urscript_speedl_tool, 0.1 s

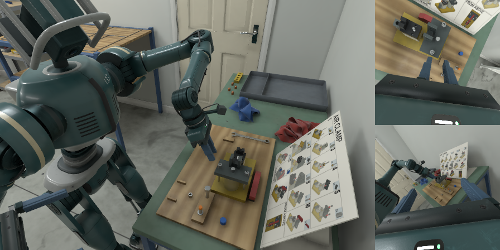R -235 393 231, 84 7 53, 49 30 -82, 110. L 65 517 536, 39 91 -15, -22 -7 -97, 28. Base. Camera 1542, -2 60 80, 100 3 0

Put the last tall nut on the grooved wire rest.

speedl(in_tool([0.000, 0.000, 0.000, 0.00, 0.00, 0.00]), a=5) # right
rq_move(0) # right
speedl(in_tool([-0.155, 0.116, 0.035, 0.11, -0.55, -0.35]), a=5) # left
rq_move(191) # left
set_base([0.000, 0.000, 0.00])
